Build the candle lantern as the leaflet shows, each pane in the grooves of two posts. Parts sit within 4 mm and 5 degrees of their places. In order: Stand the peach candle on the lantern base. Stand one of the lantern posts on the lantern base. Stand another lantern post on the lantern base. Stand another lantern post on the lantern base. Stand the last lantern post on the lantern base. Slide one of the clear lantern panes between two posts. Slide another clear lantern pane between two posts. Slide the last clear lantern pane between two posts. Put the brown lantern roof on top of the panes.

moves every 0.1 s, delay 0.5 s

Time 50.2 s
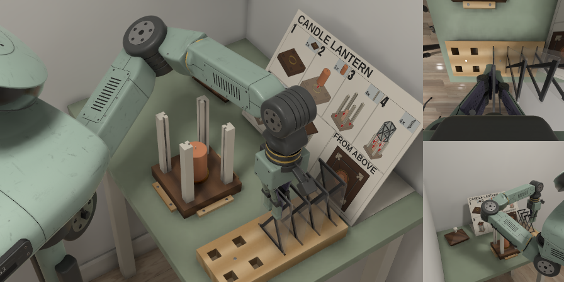C545 R530724424500600500585500553002e469680489

R484455529
R483459530e475482498
R480469536e463480499
R476480542e455483501
R474491546e452491504
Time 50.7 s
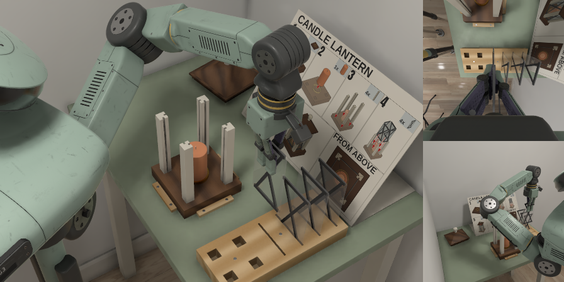C545 R525699433501600500585500553002e462672488

R473497548e454496505
R473500548e456499504
R475501544e462500502
R482503533e473502501
R489505521e484504502
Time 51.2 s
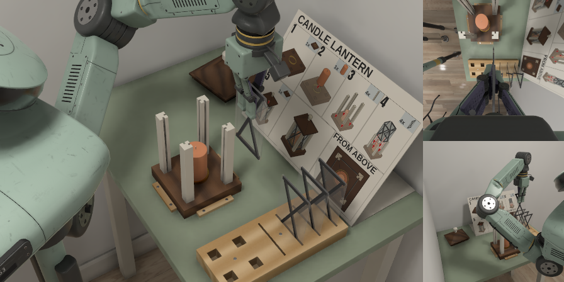C545 R514681453501600500585499553002e441663489

R494505511
R497503505
R499501502
hold
hold
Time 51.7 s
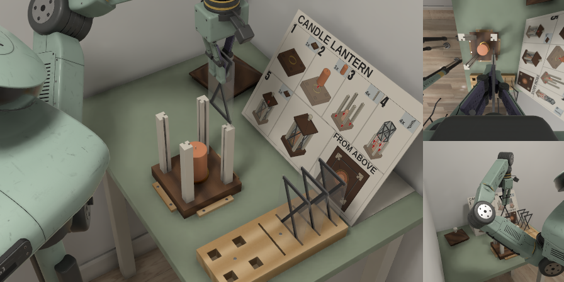C545 R502681473501600500585500553002e424664491

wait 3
R500501500
R500503500
R500504500
R500504500
R500504500
R500505500
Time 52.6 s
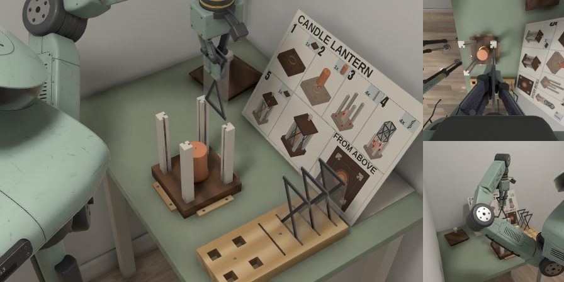C545 R501682475500600500585500553002e423665491

R500506500
R500506500
hold
hold
hold
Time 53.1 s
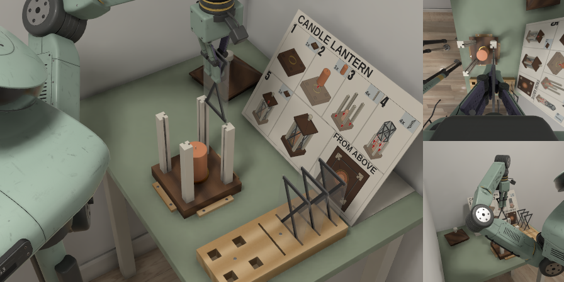C545 R501684475500600500585500553002e423666492

R500506499
R500514500
R500523500
R500528500
R500531500
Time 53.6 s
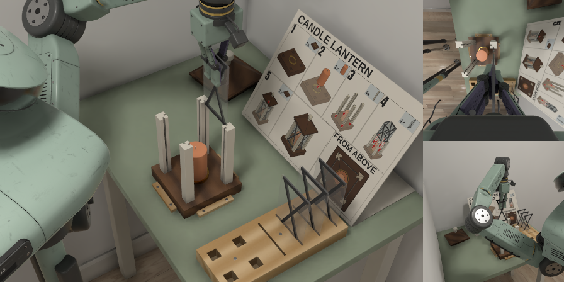C545 R501686475500600500585500553002e423666492

R500531500
R500531501
R500532500
R500532500
R500531500
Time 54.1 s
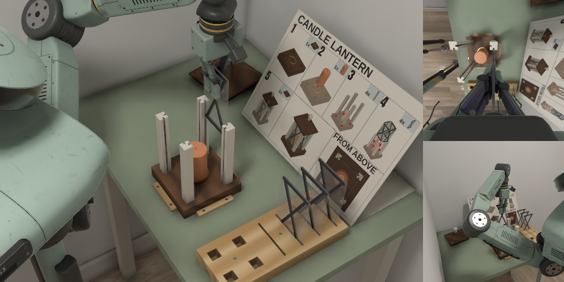C545 R501698475500600500585500553002e420672495

R500529500
R499527500
R500522500
R500517500
R500512500
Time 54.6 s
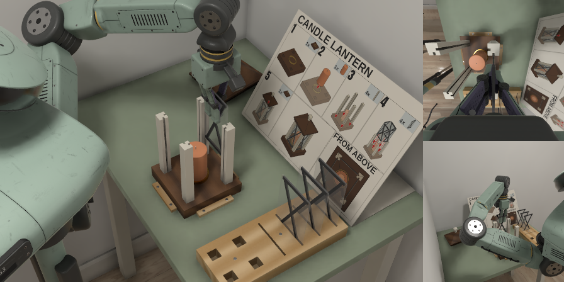C545 R501714475500600500585500553002e418679499

R500507500
R500503500
hold
hold
hold
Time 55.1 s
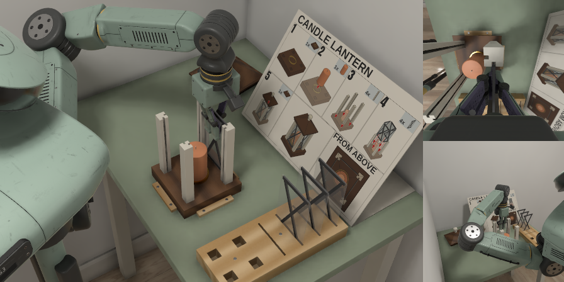C545 R501725475500600500585500553002e417684500

R500500500500500500518
hold
hold
hold
hold
hold
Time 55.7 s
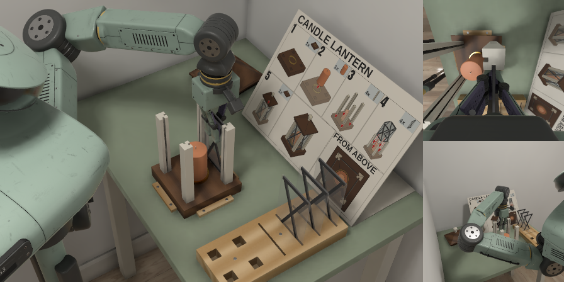C545 R501726475500600500585500553003e417685501

R500495500
R500487500
R500476500
R500466500
R500462500
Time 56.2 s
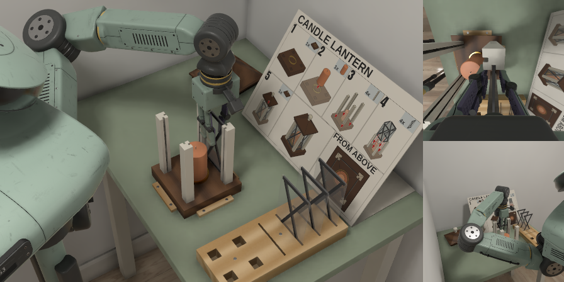C545 R501726475500600500585500553024e417685501

R500463500
R506467493
R516471481e521476490
R527480469e531475488
R534491460e540482490
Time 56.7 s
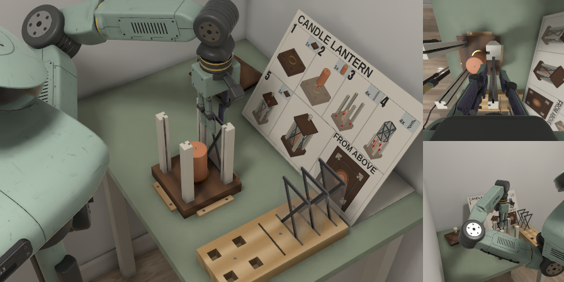C545 R501713475500600500585499553024e418679499

R538500456e552497495
R538503455e555502495
R538503455e557507493
R538503455e555503487
R539504454
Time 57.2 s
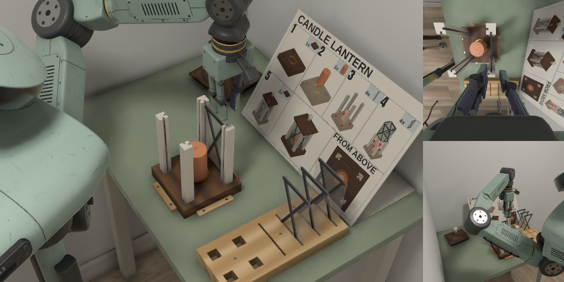C545 R509701467500600500585500553024e426670495

R539505456e550502478
R531512464e544513485
R520526476e529519495
R510536489
R503539497
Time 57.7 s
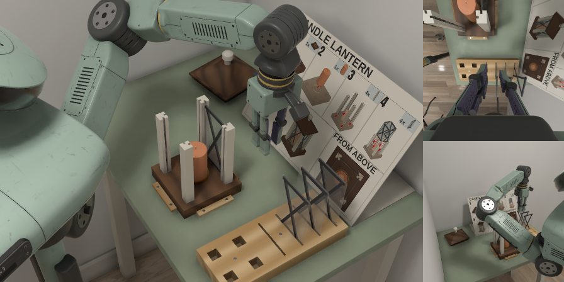C545 R531702441499600500585500553024e459669488

R501537500
R500535501
R500530501
R500525500
R500519500
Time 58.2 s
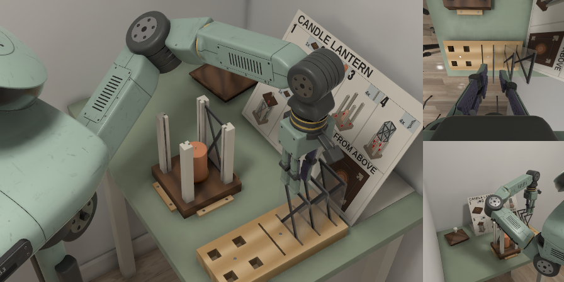C545 R540715430500600501585500553024e473676485

R500512500
R499506500
R500503500
hold
hold
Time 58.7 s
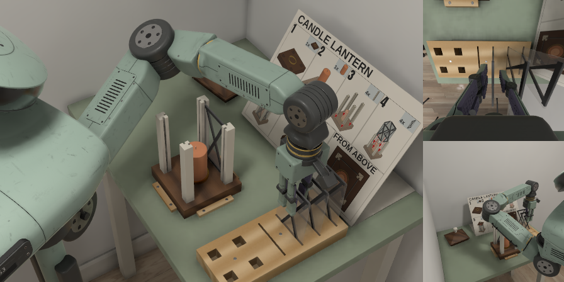C545 R540730430500600500585500553024e473683488

hold
R499500500500500500476
hold
R500500500
hold
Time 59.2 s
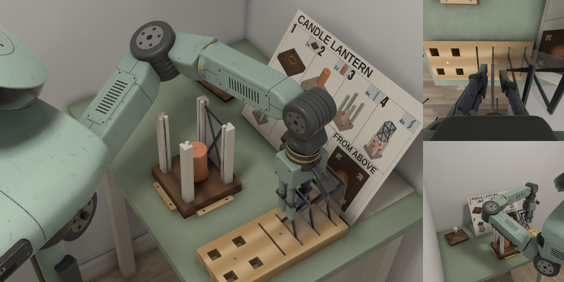C545 R540732430500600500585500553024e473683489

hold
hold
hold
hold
R500496500
R500491500
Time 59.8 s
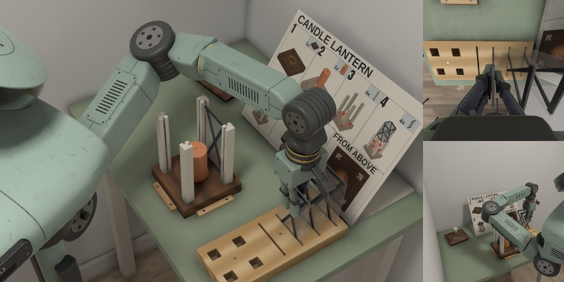C545 R540732430500600500585500553003e473683489

R500483500
R500477500
R497466501
R492454504
R484446509
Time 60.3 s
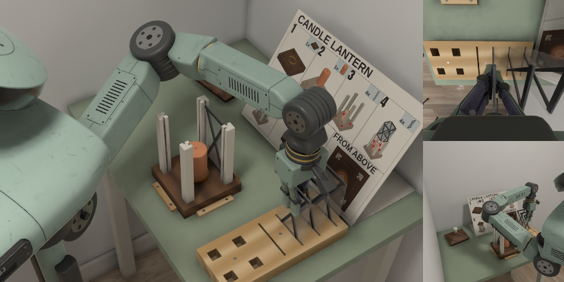C545 R540730430500600500585500553002e472683488

R476448513
R470452517
R467453518
R466454519
R465454519
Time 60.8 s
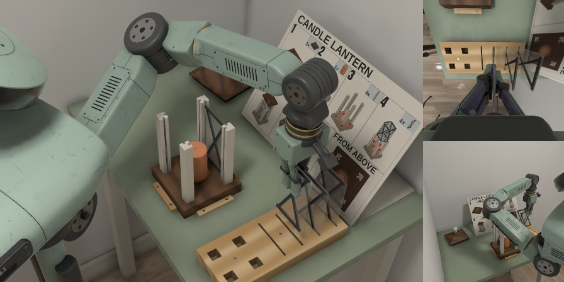C545 R538714431501600500585499553002e471677487

R461463521e463485503
R455477524e450487505
R449489528e439492507
R447497529e436498506
R448500529e435500502
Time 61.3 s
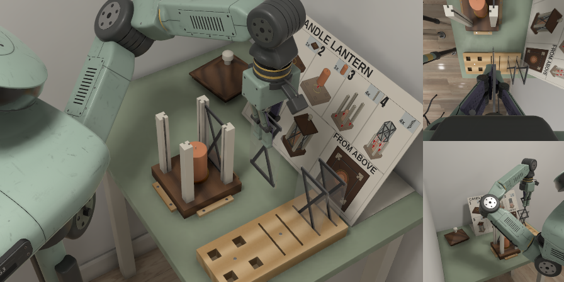C545 R520687441501600500585499553002e455667488

R447501529e433501497
R454502525e442502493
R467504517e459503494
R481505511e476504497
R490504506e488503499
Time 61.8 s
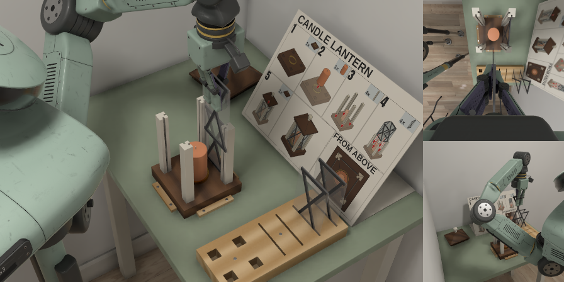C545 R496680454501600500585499553002e425663490

R496503503
hold
hold
R500500500
hold
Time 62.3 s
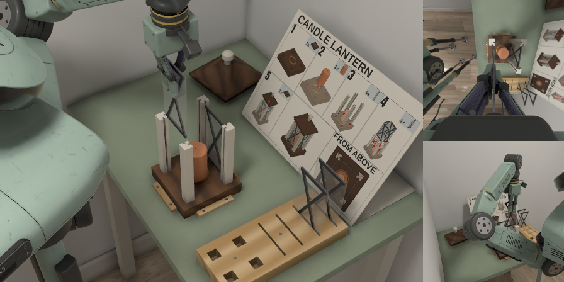C545 R481682462500600500585499553002e407665488

hold
R499501500
R499503500
R499504500
R500504500
R500504500
R500505500
R500506500
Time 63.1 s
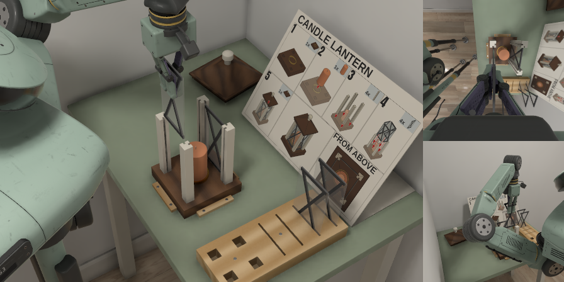C545 R480683462500600500585500553002e406665488

R500506500
R500504500
hold
hold
R500500500
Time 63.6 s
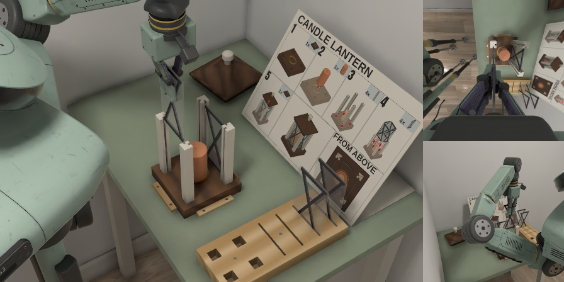C545 R480685462500600500585500553002e405666489

hold
R500503500
R500509500
R500518500
R500526500
R500531500
R500532500
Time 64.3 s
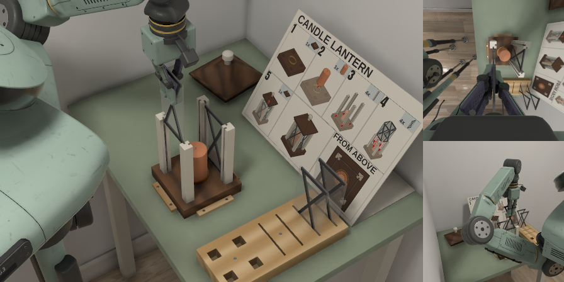C545 R480687462500600500585500553002e405667490

R500532500
R499531500e493513504
R500531500e493512504
R500532500
R500530500
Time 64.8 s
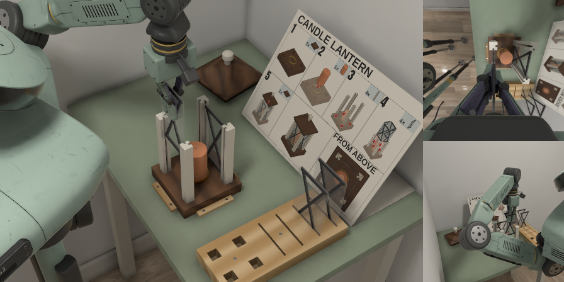C545 R480698462500600501585500553002e403672492

R499528500
R500524499
R500520500
R500514500
R499509500
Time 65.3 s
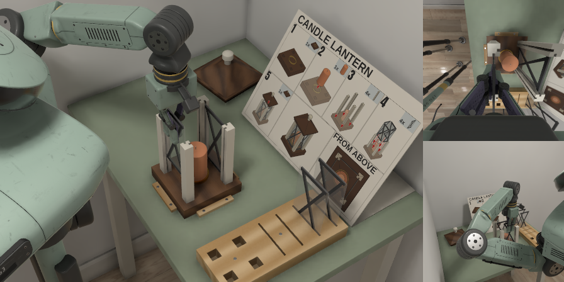C545 R480716462500600500585500553002e400680495

R500505500
hold
hold
hold
R500500500500500500518
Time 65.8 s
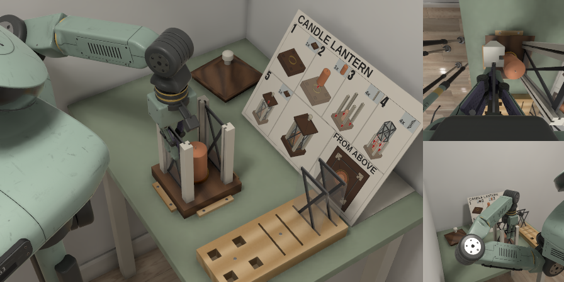C545 R480725462500600500585500553002e399684496

hold
hold
hold
hold
hold
R500495500
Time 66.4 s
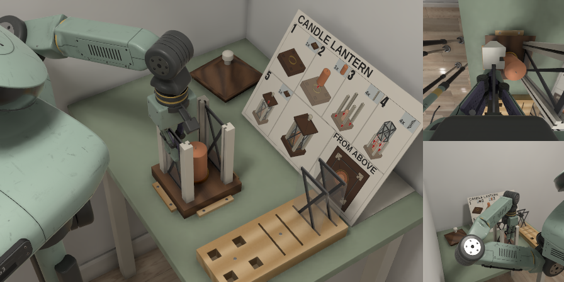C545 R480726462500600500585500553006e399685497

R500487500
R500476500
R500466500
R500462500
R500463500
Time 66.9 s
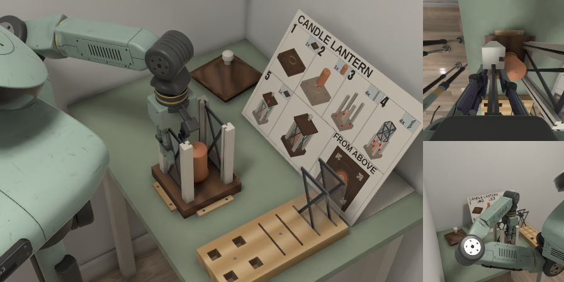C545 R480726462500600500585500553024e399685497

R508467496
R524471491
R540479485e540469493
R551491481e554479499
R555500479e564493504
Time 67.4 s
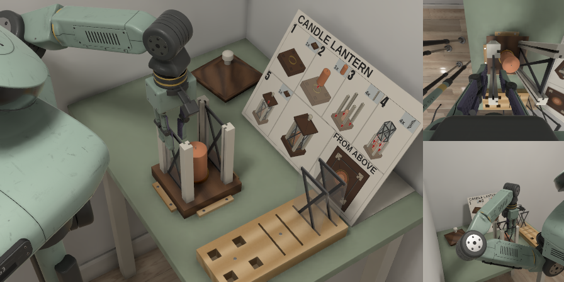C545 R480711462500600500585499553024e401678494

R557503479e570506506
R557503479e566503498
R558503478e565505494
R556503479e562507490
R557503479e559505485
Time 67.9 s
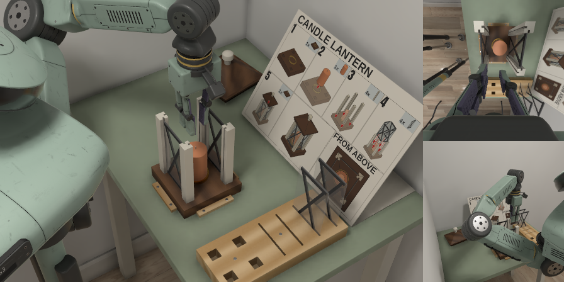C545 R494701457500600500585500553024e417668493

R557504479
R557504478
R547512482
R533525488
R517536495
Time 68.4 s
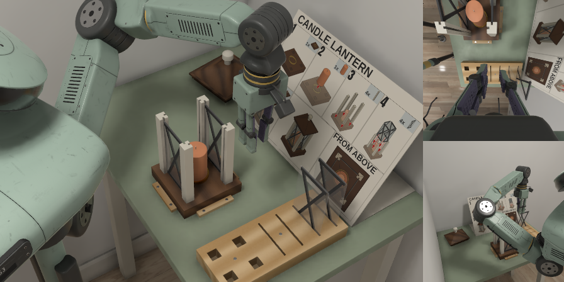C545 R523701446499600500585501553024e451670491

R507541499
R502539500
R500536501
R499532500
R500526501
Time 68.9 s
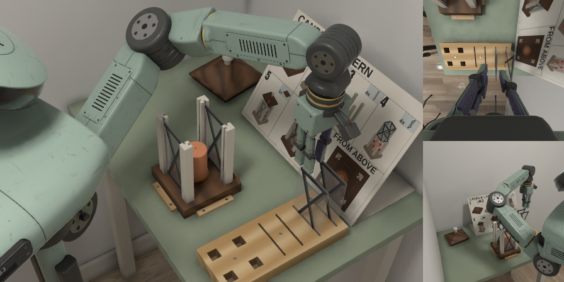C545 R549708436499600500585501553024e475673481

R500519500
R500512500
R500507499
hold
hold
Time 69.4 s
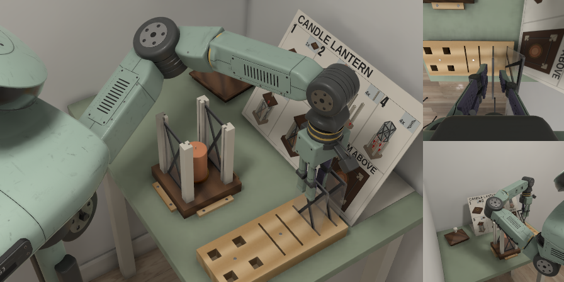C545 R549727436500600500585500553024e475680486

hold
R500500500499500500476
hold
hold
hold
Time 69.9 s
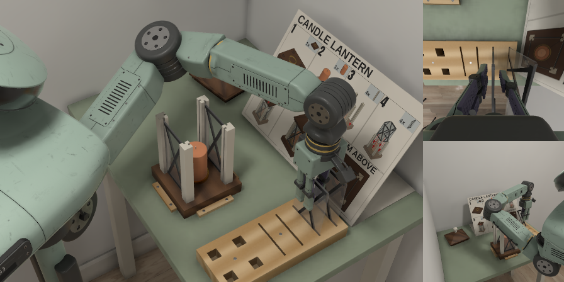C545 R550731436500600500585500553024e475682486

hold
hold
hold
hold
R500497500
R500491500
